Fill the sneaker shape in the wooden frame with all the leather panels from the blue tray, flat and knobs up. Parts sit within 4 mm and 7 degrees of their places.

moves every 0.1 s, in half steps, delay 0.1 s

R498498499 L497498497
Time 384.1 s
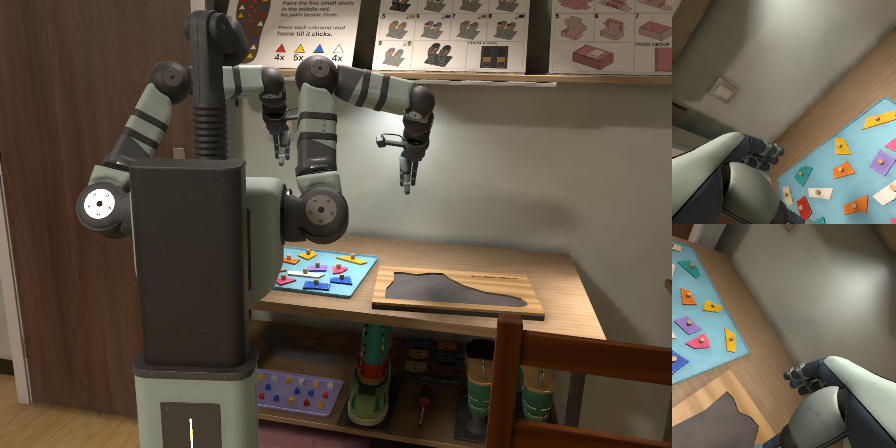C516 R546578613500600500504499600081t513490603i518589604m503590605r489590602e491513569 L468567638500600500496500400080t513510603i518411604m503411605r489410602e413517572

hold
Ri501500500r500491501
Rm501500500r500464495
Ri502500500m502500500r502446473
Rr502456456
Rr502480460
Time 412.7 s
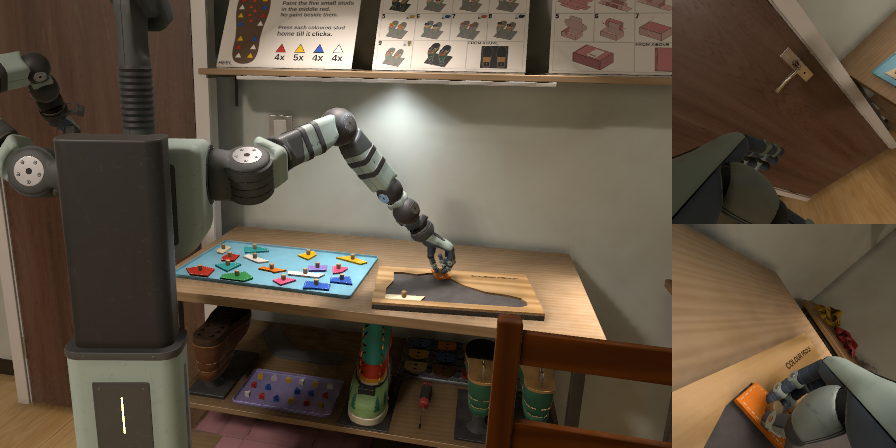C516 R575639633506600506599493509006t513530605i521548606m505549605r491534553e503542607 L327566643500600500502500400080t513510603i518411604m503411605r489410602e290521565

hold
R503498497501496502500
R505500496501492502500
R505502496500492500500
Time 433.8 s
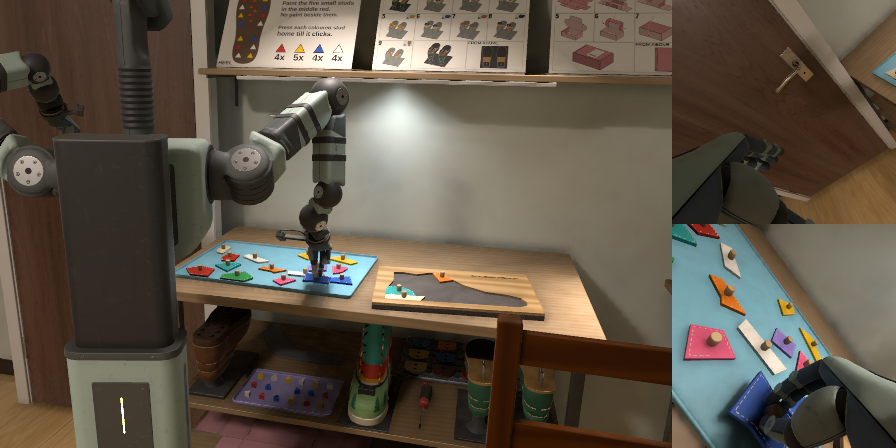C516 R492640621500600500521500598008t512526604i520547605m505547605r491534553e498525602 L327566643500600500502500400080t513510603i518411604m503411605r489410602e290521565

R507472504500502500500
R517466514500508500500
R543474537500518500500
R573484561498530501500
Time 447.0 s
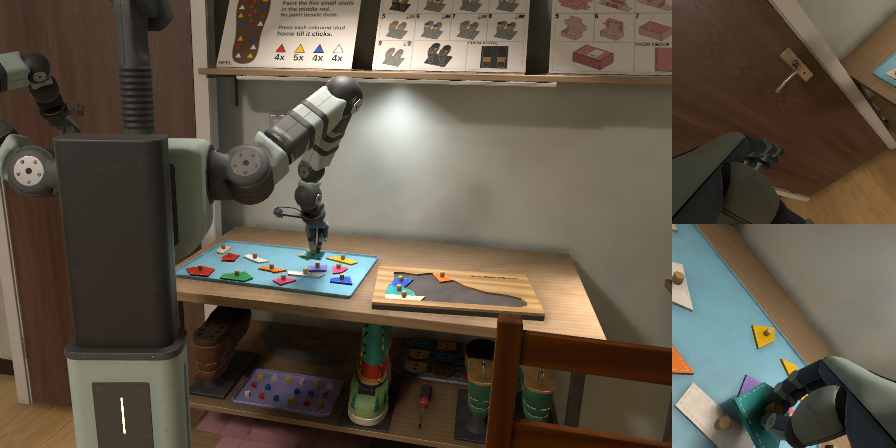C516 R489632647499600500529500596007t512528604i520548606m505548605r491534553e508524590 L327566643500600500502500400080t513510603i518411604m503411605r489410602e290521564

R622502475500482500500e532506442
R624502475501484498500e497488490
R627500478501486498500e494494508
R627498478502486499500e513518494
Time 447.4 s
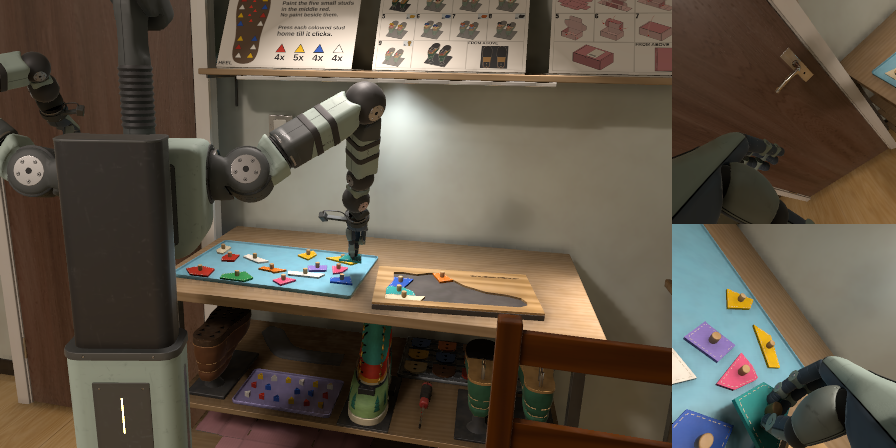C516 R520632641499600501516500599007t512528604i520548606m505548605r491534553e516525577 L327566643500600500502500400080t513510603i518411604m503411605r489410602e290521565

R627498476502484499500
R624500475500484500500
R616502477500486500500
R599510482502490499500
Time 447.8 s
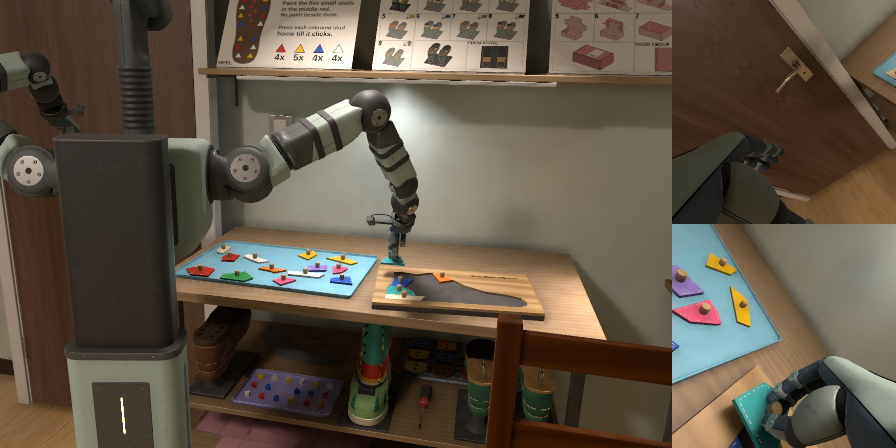C516 R547632636499600501503499600007t512528604i520548606m505548605r491534553e521532575 L327566643500600500502500400080t513510603i518411604m503411605r489410602e290521565

R579518486502492499500
R553524490500494500500
R531526493500496500500
R513520494
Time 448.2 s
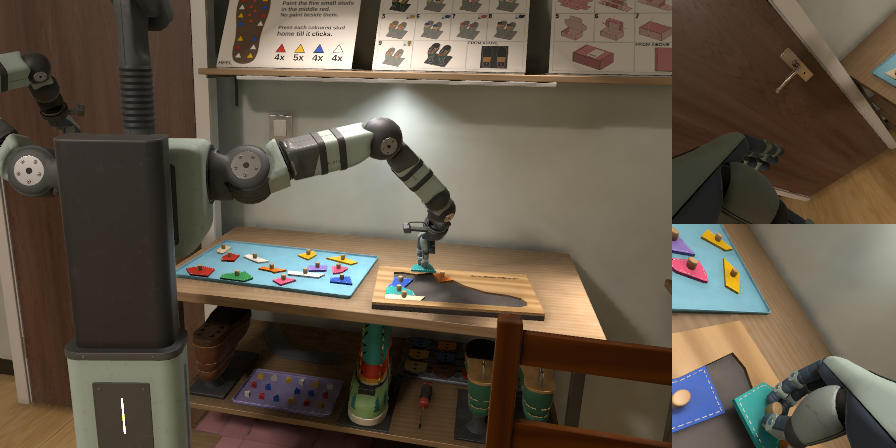C516 R565636633499600501496499600007t512528604i520548606m505548605r491534553e526546572 L327566643500600500502500400080t513510603i518411604m503411605r489410602e290521565

R501512496
hold
R498498499
hold
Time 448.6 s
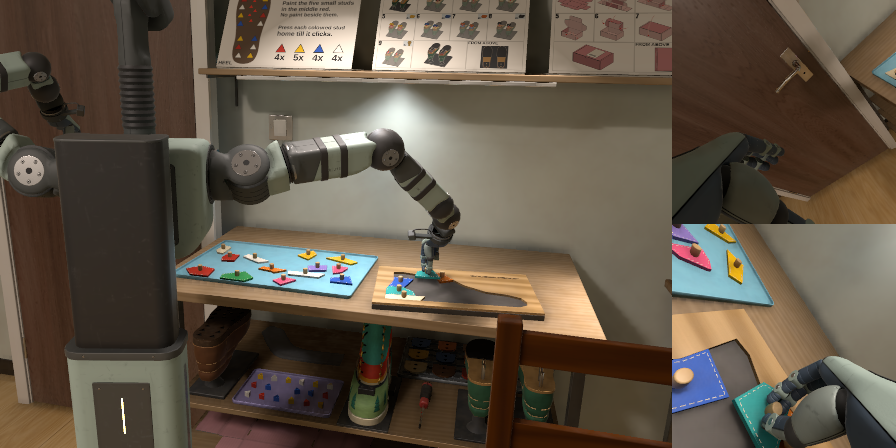C516 R567639632499600501496499600007t512528604i520548606m505548605r491534553e527550571 L327566643500600500502500400080t513510603i518411604m503411605r489410602e290521565

hold
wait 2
R496496499
R494496500
hold
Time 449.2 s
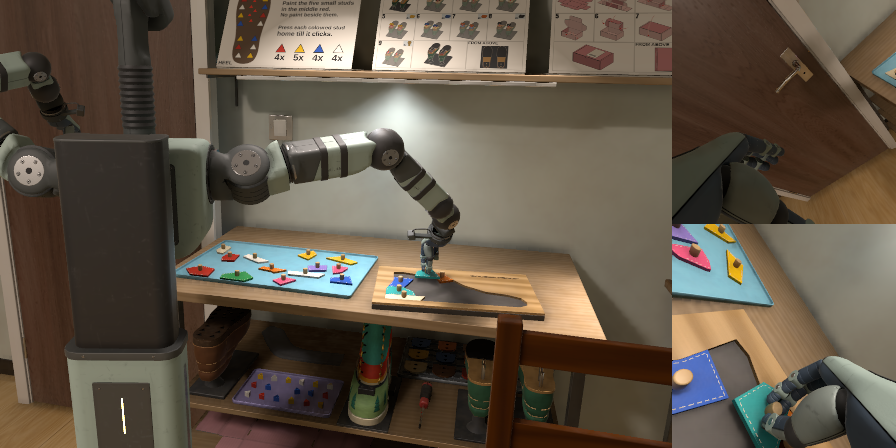C516 R567639632499600501496499600007t512528604i520548606m505548605r491534553e527550571 L327566643500600500502500400080t513510603i518411604m503411605r489410602e290521565

hold
hold
R499502496500506500500
R500506494500512500500
R500506494502510499500
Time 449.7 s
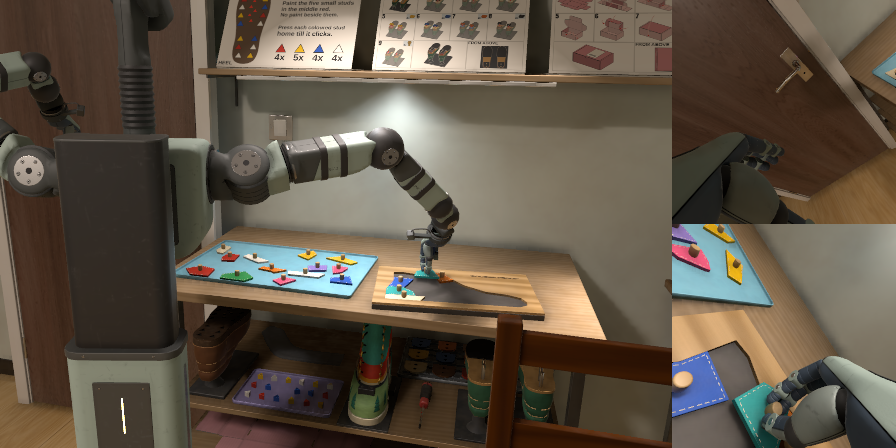C516 R567639632499600501496499600007t512528604i520548606m505548605r491534553e527550571 L327566643500600500502500400080t513510603i518411604m503411605r489410602e290521565

R499506496
R498506499
R499504502
R499502504
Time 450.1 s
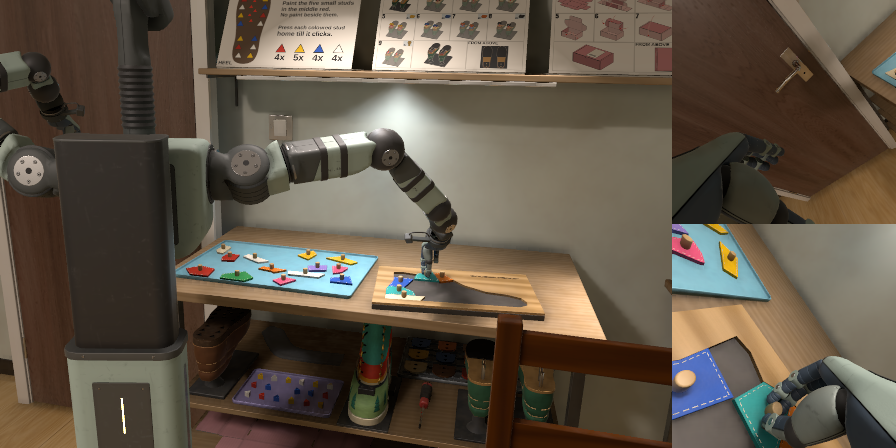C516 R567641632499600502502498600007t512528604i520548606m505548605r491534553e527550571 L327566643500600500502500400080t513510603i518411604m503411605r489410602e290521565

R499500502
R498498501
hold
hold
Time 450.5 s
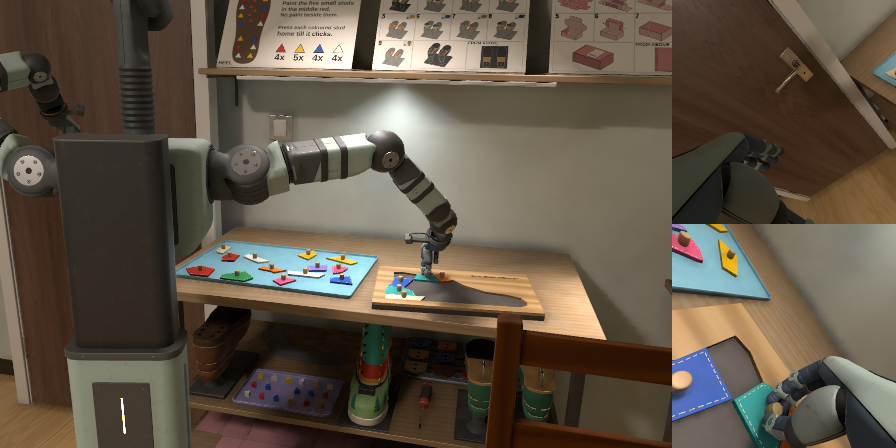C516 R567642633499600502502498600007t512528604i520548606m505548605r491534553e528551571 L327566643500600500502500400080t513510603i518411604m503411605r489410602e290521565

Rt501502499m501500500
R498500499t500501500m501500500
Rt500499500i500501500m500501500
R498498499
R498492499t500499500i500502500m499501500
R498482499t500499500i500502500m500502500
R493470498t500497500i500504500m500504500
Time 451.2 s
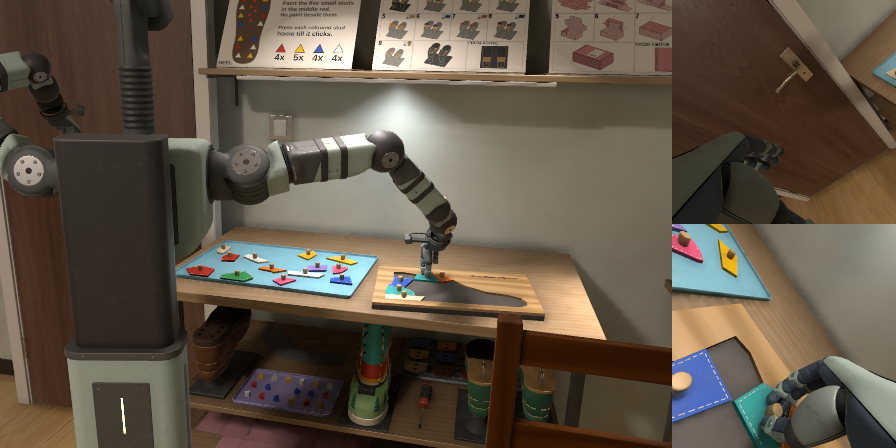C516 R567642633499600502502498600010t512526605i520549606m505549605r491534553e527551571 L327566643500600500502500400080t513510603i518411604m503411605r489410602e290521565

R485464498500498500500t500494500i500508500m500507500r500500501
R464468498499494498500t501495500m500506500
R441480497499490498500t501498500i500504500r500500502e487454504
R414490499500488500500e483452505
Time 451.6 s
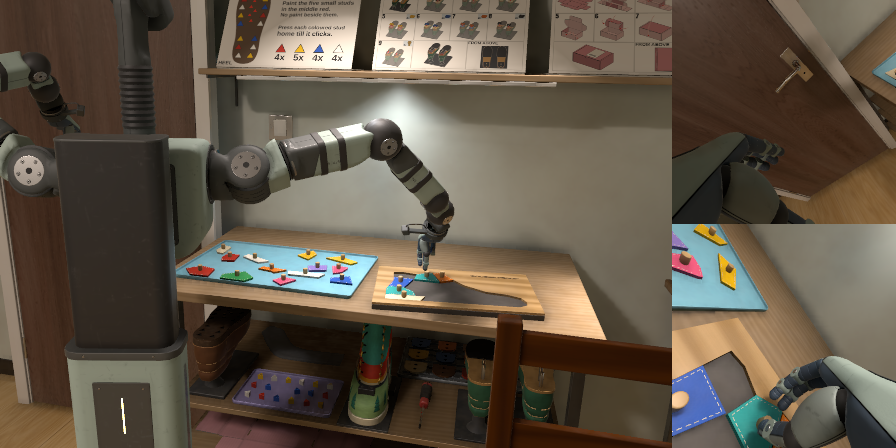C516 R563636633499600502500498600021t512522605i520556606m505555605r491534554e526543572 L327566643500600500502500400080t513510603i518411604m503411605r489410602e290521565

R396494500500486500500e479452513
R385496501498482501500
R380496503498482501500
R377498502500482500500
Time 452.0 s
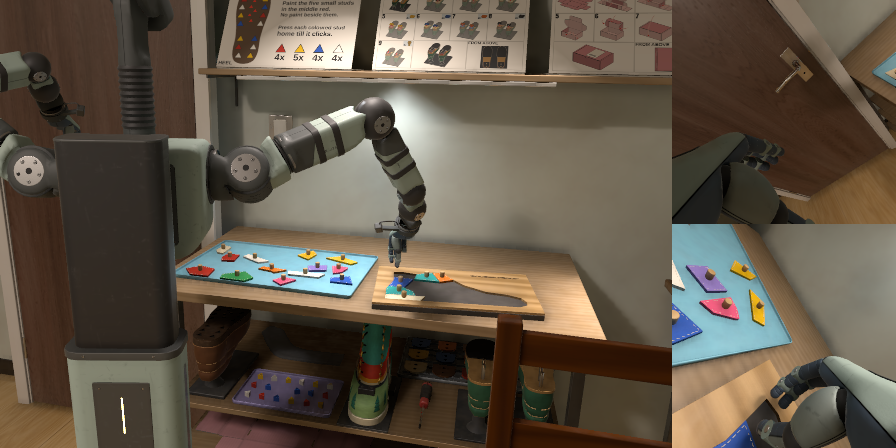C516 R542635634499600501489499599023t513522605i520557606m505556605r491534555e521533575 L327566643500600500502500400080t513510603i518411604m503411605r489410602e290521565

R377498500500480500500
R377498500500480500500e479478521
R379498501500482500500e481484520
R379498501500482500500
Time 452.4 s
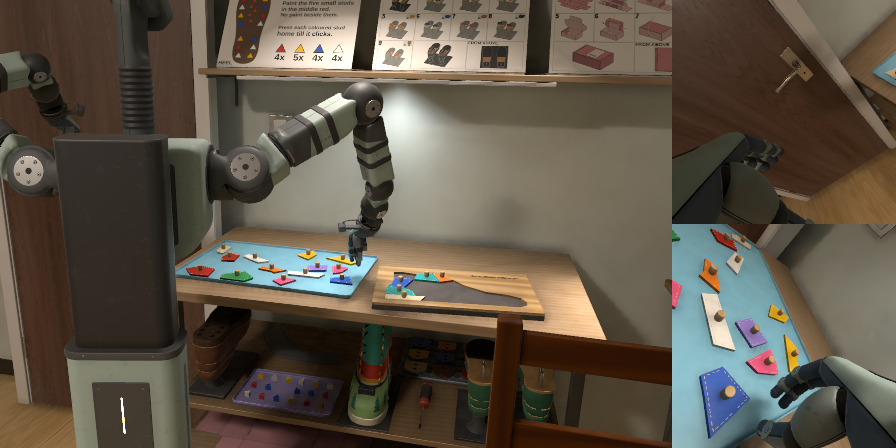C516 R519635635500600501477499597023t513522605i520557606m505556605r491534555e515526580 L327566643500600500502500400080t513510603i518411604m503411605r489410602e290521565

R379498499500482500500
R377498500500482500500
R377498500498482501500
R379498499498482501500
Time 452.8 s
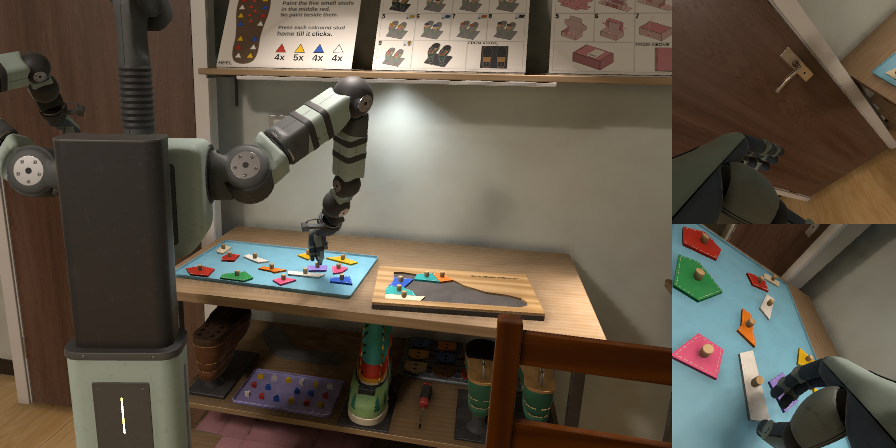C516 R489635636500600501462499593023t513522605i520557606m505556605r491534555e510523587 L327566643500600500502500400080t513510603i518411604m503411605r489410602e290521565

R379498499500482500500
R379498499500482500500
R382498498500482500500
R391500498501482502500
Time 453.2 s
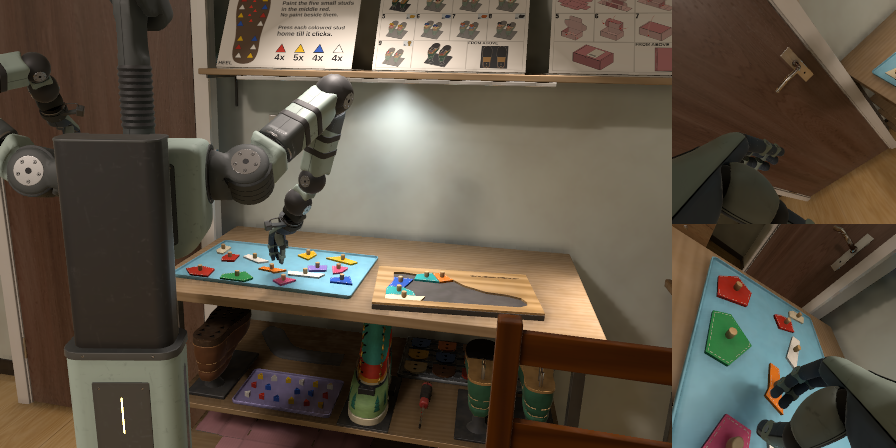C516 R465635636500600500452500587023t513522605i520557606m505556605r491534555e498522600 L327566643500600500502500400080t513510603i518411604m503411605r489410602e290521565

R401504497501484502500
R422510499500488500500
R446514500500492500500
R470512499
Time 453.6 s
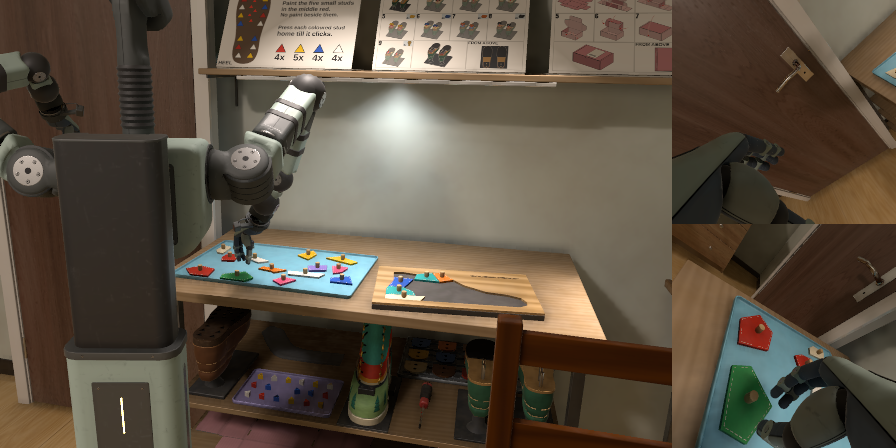C516 R440636637500600500440500580022t513522605i520557606m505556605r491534555e483523610 L327566643500600500502500400080t513510603i518411604m503411605r489410602e290521565

R489508499501498502500
R499504498
hold
hold
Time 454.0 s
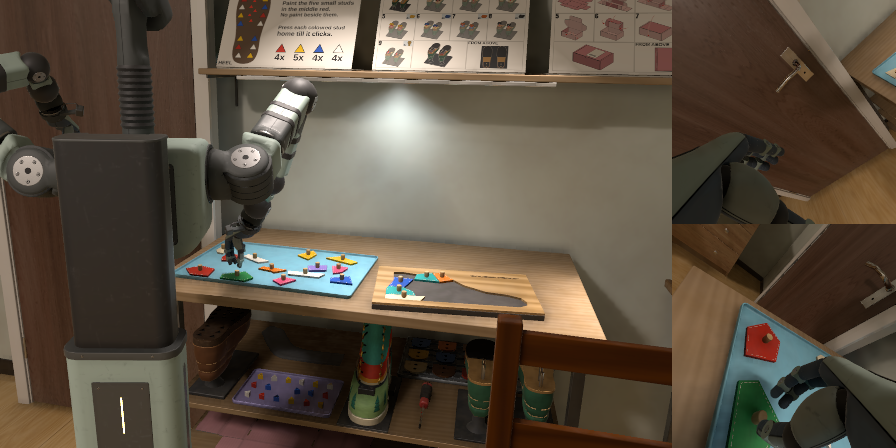C516 R435638637500600500439500579022t513522605i520557606m505556605r491534555e479525613 L327566643500600500502500400080t513510603i518411604m503411605r489410602e290521565

hold
hold
hold
R504500499
R506500498
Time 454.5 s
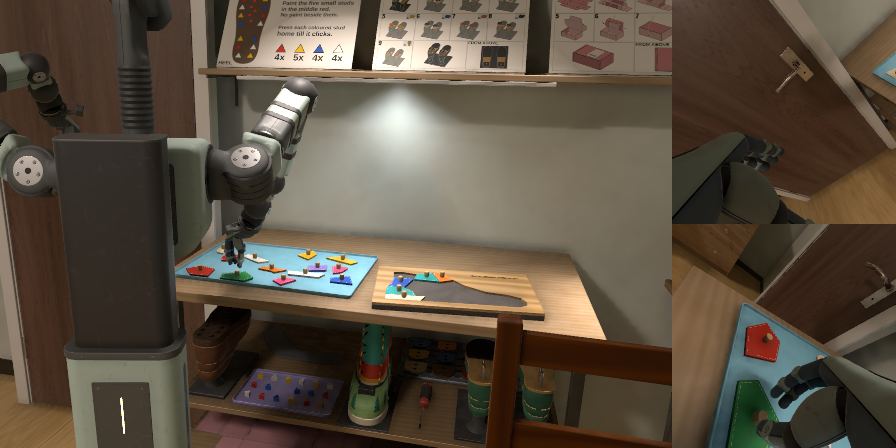C516 R435638637500600500439500579022t513522605i520557606m505556605r491534555e480525613 L327566643500600500502500400080t513510603i518411604m503411605r489410602e290521565

hold
R501500498
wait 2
R502508499
R502516501
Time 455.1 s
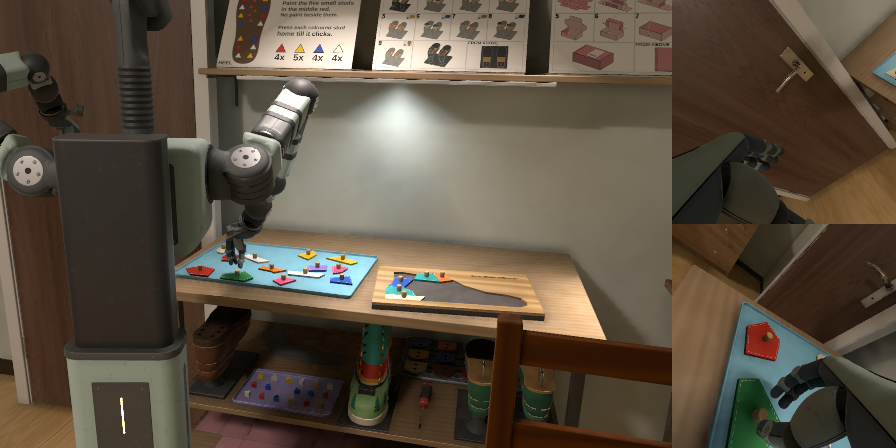C516 R436638637500600500439500579022t513522605i520557606m505556605r491534555e480526613 L327566643500600500502500400080t513510603i518411604m503411605r489410602e290521565

R502522501
R502526501
R502522499
R501516498
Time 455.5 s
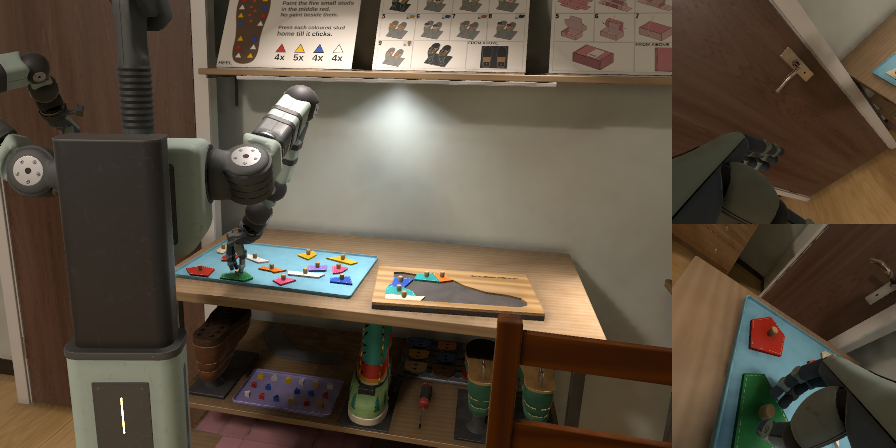C516 R436643637500600500439500579022t513522605i520557606m505556605r491534555e480530616 L327566643500600500502500400080t513510603i518411604m503411605r489410602e290521565

hold
hold
hold
Rt500504500i500495500m500497500
Rt500506500i500493500m500495500
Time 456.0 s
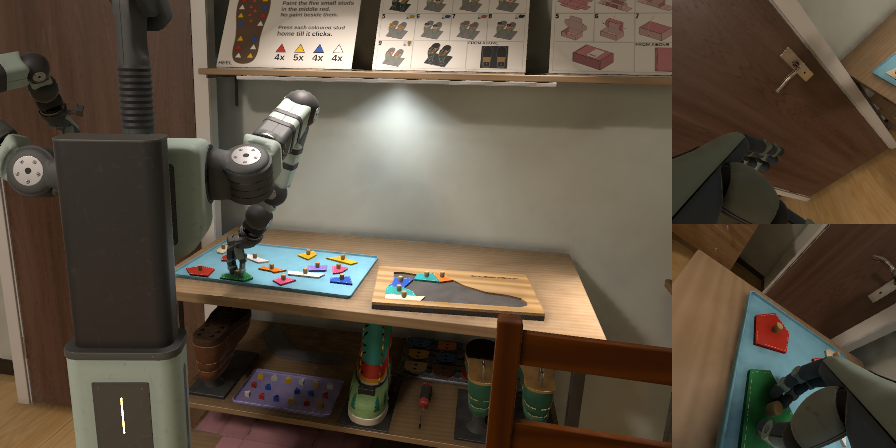C516 R436645637500600500439500579022t513522605i520557606m505556605r491534555e480533617 L327566643500600500502500400080t513510603i518411604m503411605r489410602e290521565

Rm500495500
Rt500505500i500493499m500495500
Rt500505500i500493500m500495500
Rt500505500i500494500m500495500
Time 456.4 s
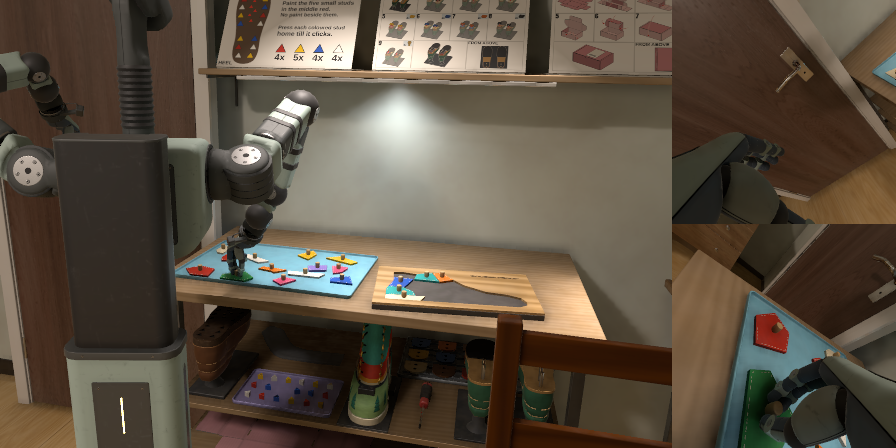C516 R436645637500600500439500579012t513527605i520551606m505552605r491534555e480533617 L327566643500600500502500400080t513510603i518411604m503411605r489410602e290521565

Rt500500499i499500500m500495500
Rt500503499i499497499m500499500
Rt500505499i499495499m500499499r500500499
Rm500500499
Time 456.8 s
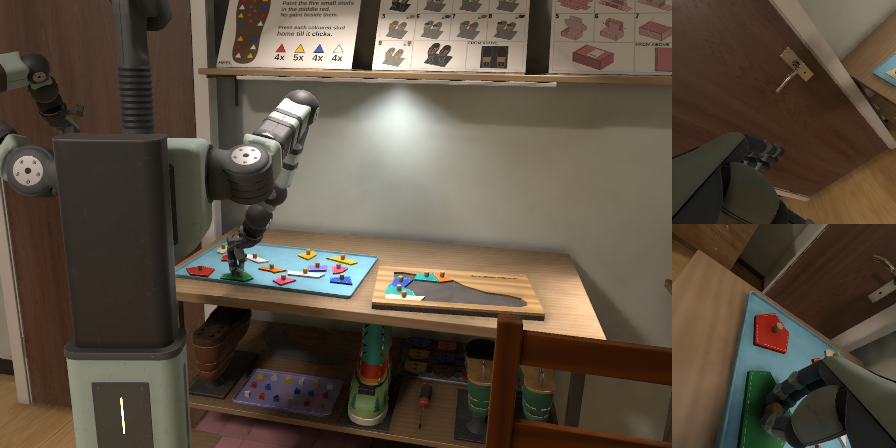C516 R436645637500600500439500579007t512528605i520547606m505547606r491534555e480532617 L327566643500600500502500400080t513510603i518411604m503411605r489410602e290521565

R501496498
R502490499r500500499
R500482500
R499472498
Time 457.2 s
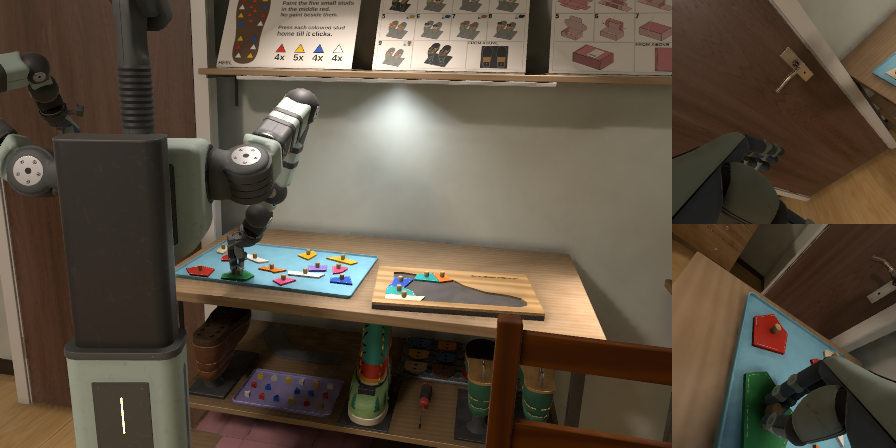C516 R436644637500600500439500579006t512528605i521546607m505548606r491534554e480532616 L327566643500600500502500400080t513510603i518411604m503411605r489410602e290521565

R501474498
R501486498
Rt502504499m500498499
hold
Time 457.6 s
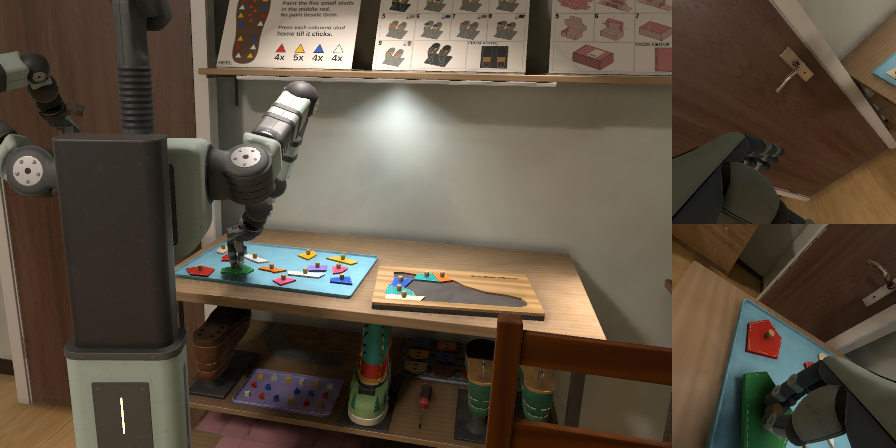C516 R436640637500600500439500579006t511528605i521546607m505548606r491534554e480527614 L327566643500600500502500400080t513510603i518411604m503411605r489410602e290521565

hold
R501490498
R501482498
R508472498500502500500
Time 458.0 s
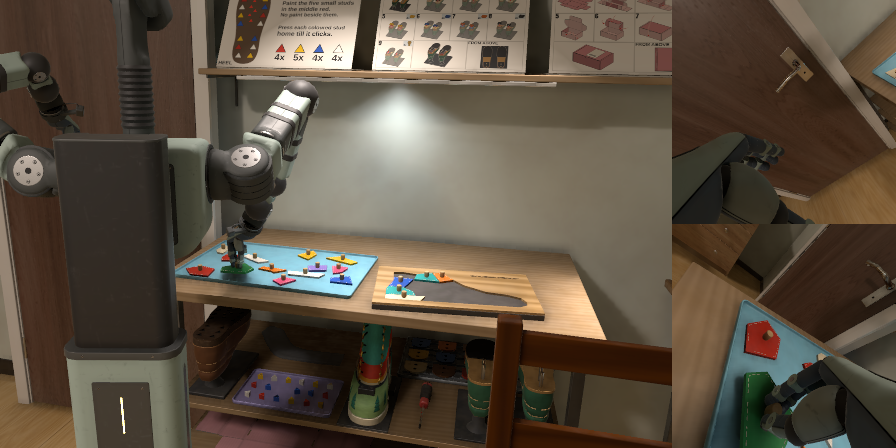C516 R436638637500600500439500579006t512528605i521546607m505548605r491534554e480527614 L327566643500600500502500400080t513510603i518411604m503411605r489410602e290521565

R516466497500506500500
R535470498500516500500e523474472
R558480497500526500500e535484471
R584492495500536500500e546490467
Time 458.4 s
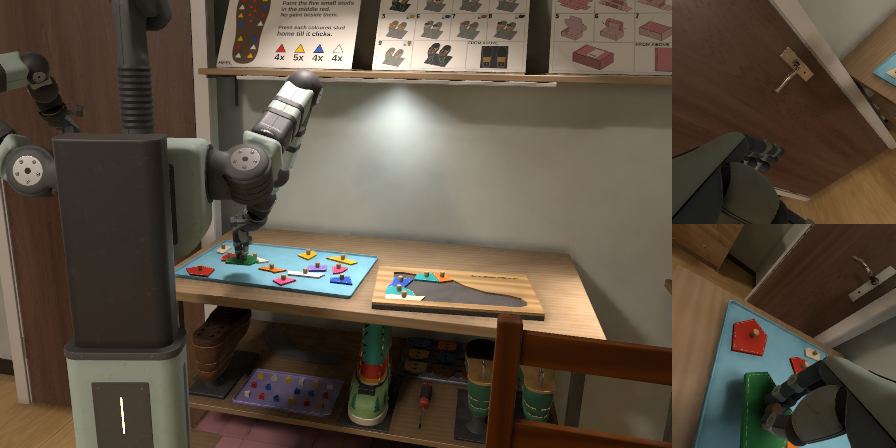C516 R440633637500600500443500582006t512528605i521546607m505548605r491534554e483521609 L327566643500600500502500400080t513510603i518411604m503411605r489410602e290521565

R603498496500544500500e553496463
R618500495500550500500e558498457
R625500491499552498500e555496454
R628500488499554498500
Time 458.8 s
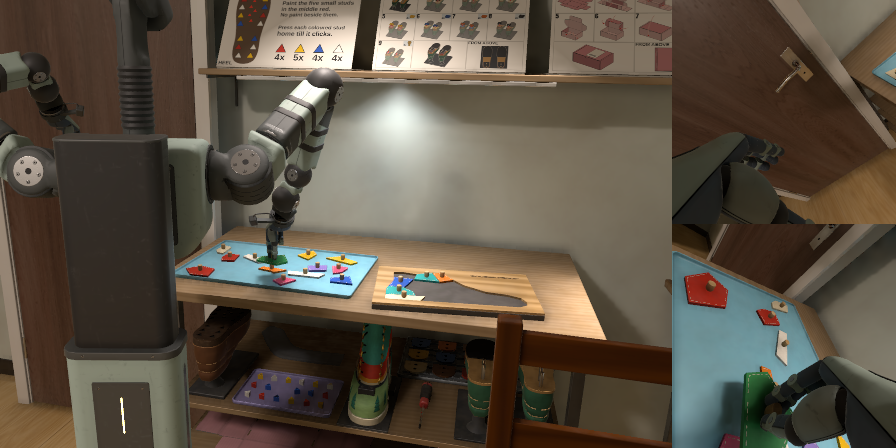C516 R465632636499600500477500597006t512528605i521546607m505548605r491534554e494519600 L327566643500600500502500400080t513510603i518411604m503411605r489410602e290521565

R628498488502554499500
R629498484502554499500
R630500481499554498500
R627500478499554498500
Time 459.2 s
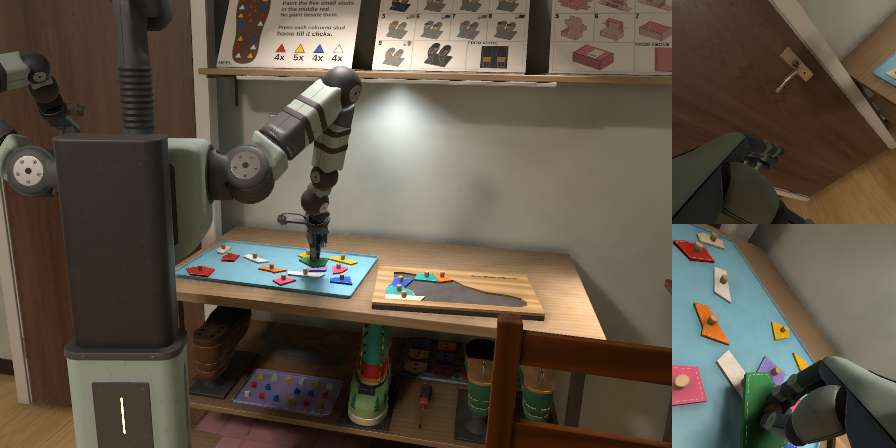C516 R493632633499600501518499598006t512528605i521546607m505548605r491534554e504518589 L327566643500600500502500400080t513510603i518411604m503411605r489410602e290521565

R625500477499554498500
R623500473500554500500
R623500471500554500500e514504483
R618500470499554498500e515508487
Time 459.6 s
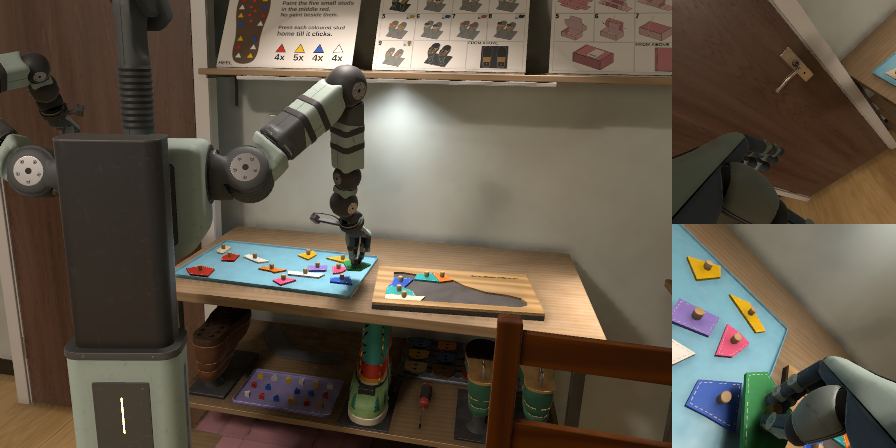C516 R517632628499600501551500586006t512528605i521546607m505548605r491534554e507517584 L327566643500600500502500400080t513510603i518411604m503411605r489410602e290521565

R613498467499552498500e511510496
R610498469499552498500e509512501
R602502471500550500500
R589510475500544500500
